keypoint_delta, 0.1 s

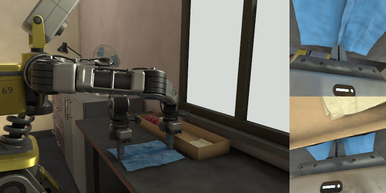R 111 401 978, 0 100 0, 46 0 -89, 4. L -91 401 873, 0 100 0, 45 0 -89, 3. Base. Camera 414, 0 18 98, 100 -1 0

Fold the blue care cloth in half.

R500501500502500496498500504 L500501500498500504502500496 B500500500
